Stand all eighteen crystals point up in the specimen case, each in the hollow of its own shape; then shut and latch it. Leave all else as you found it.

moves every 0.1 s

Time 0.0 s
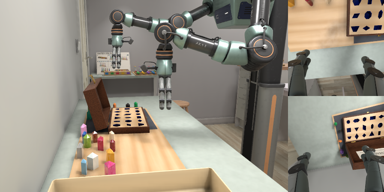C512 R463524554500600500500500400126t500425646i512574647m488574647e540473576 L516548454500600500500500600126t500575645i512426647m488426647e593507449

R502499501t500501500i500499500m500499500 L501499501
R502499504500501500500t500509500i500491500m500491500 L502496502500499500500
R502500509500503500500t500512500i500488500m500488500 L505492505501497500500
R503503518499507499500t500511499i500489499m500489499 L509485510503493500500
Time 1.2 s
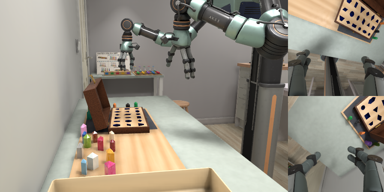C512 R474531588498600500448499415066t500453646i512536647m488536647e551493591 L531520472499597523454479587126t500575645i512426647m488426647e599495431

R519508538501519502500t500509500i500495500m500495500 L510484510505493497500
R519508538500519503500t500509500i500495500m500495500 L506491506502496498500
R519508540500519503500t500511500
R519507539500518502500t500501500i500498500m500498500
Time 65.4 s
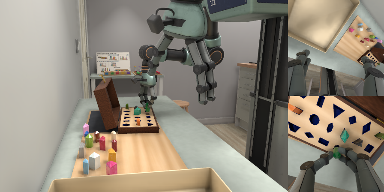C512 R502566509500600500445500583010t500485645i512512647m488513647e578510533 L514517363496597526436478573126t500575645i512426647m488426647e588490328

hold
R500500501
hold
hold
hold
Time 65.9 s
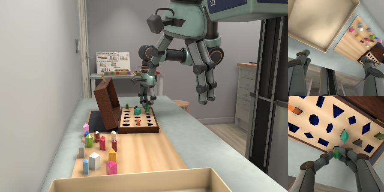C512 R502566509500600500445500583010t500485645i512512647m488513647e578510533 L514517363496597526436478573126t500575645i512426647m488426647e588490328

R502504500502502500500
R502508500504504500500
R501510500
R501509500
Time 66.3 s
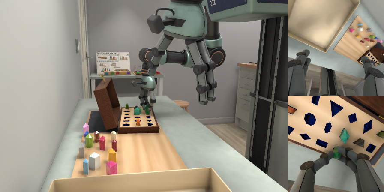C512 R502569509500600503448497585010t500485645i512512647m488513647e578511529 L514517363496597526436478573126t500575645i512426647m488426647e588490328

R501509501
R501508501500500500500
R501505501
hold
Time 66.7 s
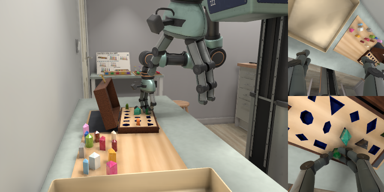C512 R502573509501600504448497585010t500485645i512512647m488513647e579512528 L514517363496597526436478573126t500575645i512426647m488426647e588490328

hold
hold
Rt500505499i500496499m500496499
R501500500t500501500i500499500m500499500
Rt500499500i500501500m500502500
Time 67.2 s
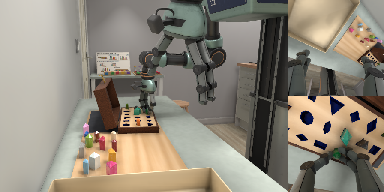C512 R502573509500600504448497585012t500485646i512513647m488514647e579512527 L514517363496597526436478573126t500575645i512426647m488426647e588490328

R501498501t500497500i500503500m500503500
R500493501t500496499i500504499m500504499
R500487502500499500500t500492500i500509500m500508500
R498480506500497500500t500493500i500509500m500508500
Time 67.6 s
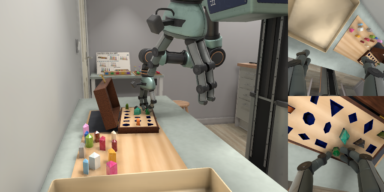C512 R502570509500600504447497585021t500480645i512518646m488518647e578511529 L514517363496597526436478573126t500575645i512426647m488426647e588490328

R496476512499495499500t500495500
R491479521499491499500
R486485529498487499500t500499500
R483491534498484499500
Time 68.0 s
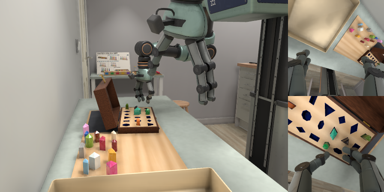C512 R498562517501600502437499578032t500475645i512524647m488524647e572505544 L515517363496597526436478573126t500575645i512426647m488426647e588490328

R481495537498482500500
R481496536497480500500
R481497533497480500500
R481497529498480500500
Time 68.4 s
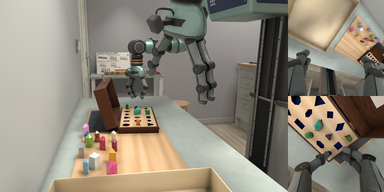C512 R490560532502600499418502557032t500475645i512524647m488524647e563494560 L514517364496597526436478573126t500575645i512426647m488426647e588490328

R481498526498481500500
R482498524498481500500
R481499522498481501500
R481499519498480501500
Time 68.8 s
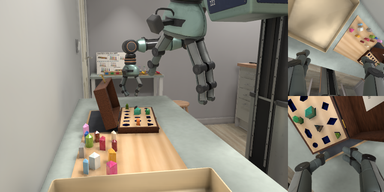C512 R481560543502600496405504532032t500475645i512524647m488524647e556490564 L514517364496597526436478573126t500575645i512426647m488426647e588490328

R482499516498480501500
R482499514498480501500
R482500512498481501500
R481500511498480501500
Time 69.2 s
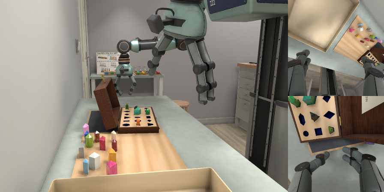C512 R472560549503600493400503499032t500475645i512524647m488524647e550491561 L514517364496597526436478573126t500575645i512426647m488426647e588490328

R482500509499480501500
R482500508499481502500
R481500507498481502500
R482500505498481502500
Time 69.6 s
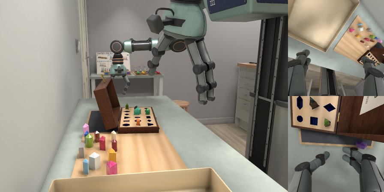C512 R463560553503600491404501471032t500475645i512524647m488524647e542493557 L514517364496597526436478573126t500575645i512426647m488426647e588490328

R482499504498481502500
R482499503498480502500
R482499502498480502500
R482500501499481502500
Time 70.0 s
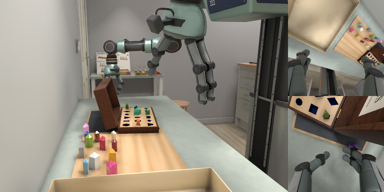C512 R455561554504599489417497445032t500475645i512524647m488524647e533493552 L514517364496597526436478573126t500575645i512426647m488426647e588490328

R482500500499481502500
R483500498498481503500
R484499497498481503500
R485499496499480503500
